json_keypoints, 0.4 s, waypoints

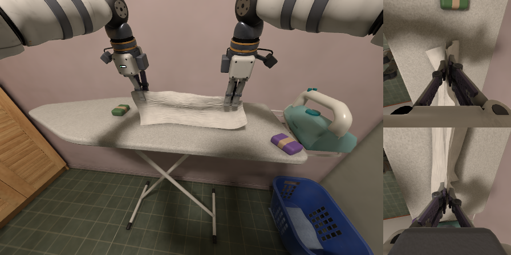R 557 -95 984, 23 -2 -97, 97 -7 23, 3. L 583 213 983, 23 -1 -97, 97 -7 23, 3. Camera 153 6 1153, 82 6 -57, 7 -100 0
{"right": {"points": [528.5, -92.3, 1100.3, 545.4, -94.3, 981.0, 567.6, -95.9, 986.3]}, "left": {"points": [555.7, 213.8, 1099.7, 594.4, 211.7, 985.6, 572.0, 213.4, 980.3]}}

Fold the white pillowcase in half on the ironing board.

{"right": {"points": [520.6, -91.7, 1139.5, 551.5, -94.6, 1022.9, 574.1, -96.1, 1031.5]}, "left": {"points": [546.6, 215.2, 1140.5, 601.0, 211.5, 1032.9, 578.2, 213.2, 1024.2]}}
